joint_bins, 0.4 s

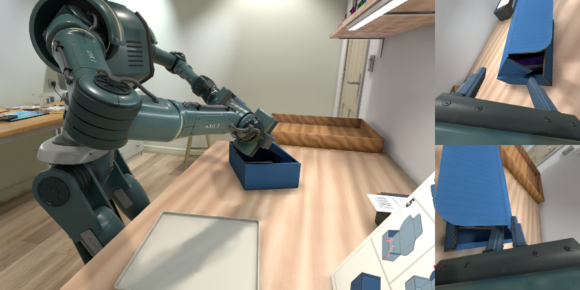R joints 48 58 -70 111 83 -19 -85, 491 -108 132, 49 76 -43, 58 9 81, 15. L joints 63 68 -94 132 8 -27 5, 431 125 149, 65 -60 -46, -64 -11 -76, 79. Torso joints 412. Base. Camera 333 -884 345, 2 96 -28, 100 -2 2

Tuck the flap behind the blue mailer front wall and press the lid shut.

128 128 128 128 127 128 129 32 185 132 110 143 249 113 97 184 128 128 128 128
